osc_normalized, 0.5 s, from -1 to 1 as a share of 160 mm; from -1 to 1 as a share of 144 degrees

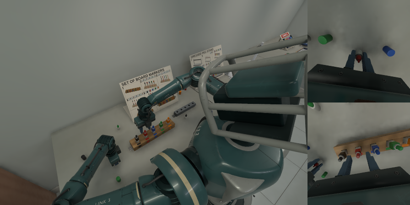R 405 120 115, 1 2 -100, 2 -100 -2, 42. L 367 342 29, 0 0 -100, 100 2 0, 21. Base. Camera -17 331 811, 59 -38 -71, -54 -84 0

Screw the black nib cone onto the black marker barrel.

[-0.013, -0.654, 0.108, -0.005, -0.002, 0.089, 0.23, 0.087, -0.488, 0.556, -0.001, -0.002, -0.032, 0.67, 0.000, 0.000, 0.000]
